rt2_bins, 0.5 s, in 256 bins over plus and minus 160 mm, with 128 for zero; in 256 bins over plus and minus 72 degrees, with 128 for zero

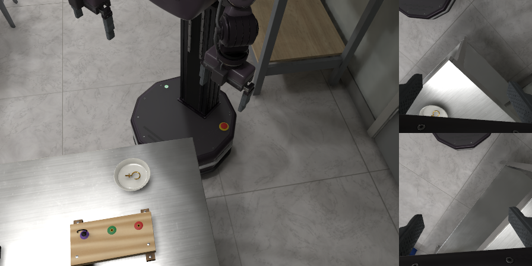R 375 -2 266, 0 0 -100, 0 100 0, 110. L 303 371 219, 3 -4 -100, 0 100 -4, 110. Camera 809 665 946, -44 -31 -85, -63 77 5

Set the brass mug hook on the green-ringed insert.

0 128 128 128 128 128 128 0 154 137 112 111 114 127 0
